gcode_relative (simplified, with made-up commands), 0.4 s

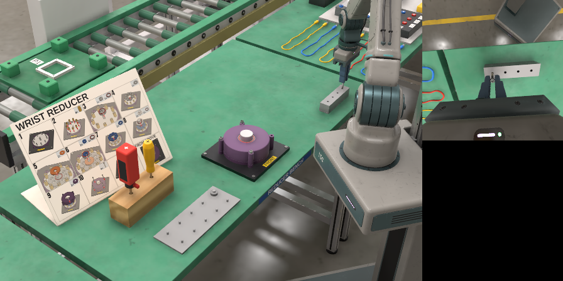R -86 -479 78, 0 1 -100, 78 63 0, 10. Base. Camera 810 1182 1152, -20 -78 -59, -97 25 0

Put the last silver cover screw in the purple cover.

G91 G1 X10.3 Y12.3 Z24.3 A0.0 B0.0 C0.0 S0.0
